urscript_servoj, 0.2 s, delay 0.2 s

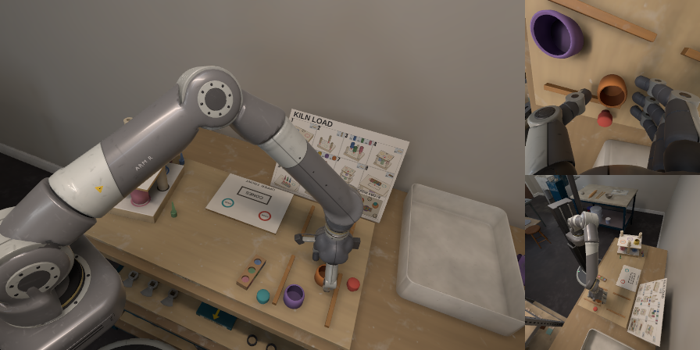R joints 8 57 -30 87 24 48 -99, 613 -309 885, 4 -6 -100, 83 56 0, 71, tips 0 -49 176, 30 46 178, 0 46 178, -30 46 178. Torso joints 849. Base. Camera 56 -460 1711, 59 44 -67, 66 -75 8
servoj([0.1335, 1.0013, -0.5277, 1.5245, 0.4130, 0.8342, -1.7307])
rq_move(136)
set_thumb([0.000, -0.049, 0.176])
set_index([0.030, 0.046, 0.178])
set_middle([0.000, 0.046, 0.178])
set_ring([-0.030, 0.046, 0.178])
set_torso([0.849])
set_base([0.000, 0.000, 0.0000])

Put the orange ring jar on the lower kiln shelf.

servoj([0.1421, 1.0286, -0.5086, 1.5201, 0.4348, 0.7986, -1.7256])
rq_move(167)
set_thumb([0.000, -0.035, 0.175])
set_index([0.030, 0.036, 0.178])
set_middle([0.000, 0.036, 0.178])
set_ring([-0.030, 0.036, 0.178])
set_base([0.000, 0.000, 0.0001])
